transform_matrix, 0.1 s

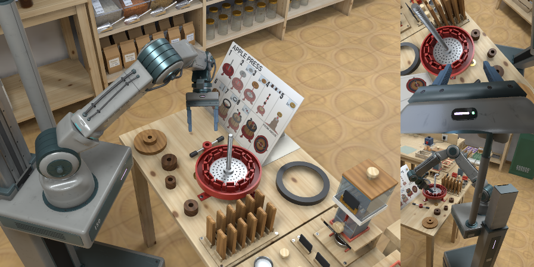R 383 345 960, 20 -64 -75, -96 -29 0, 76. Base. Camera 647 -653 1936, -19 69 -70, 97 26 0
matrix: 0.219 -0.956 0.198 0.383 -0.713 -0.295 -0.637 0.345 0.667 -0.002 -0.745 0.960; gripper: 0.076
base: 0.000 0.000 0.000

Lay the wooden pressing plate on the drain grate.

matrix: 0.219 -0.956 0.194 0.327 -0.713 -0.292 -0.638 0.364 0.667 0.001 -0.745 0.947
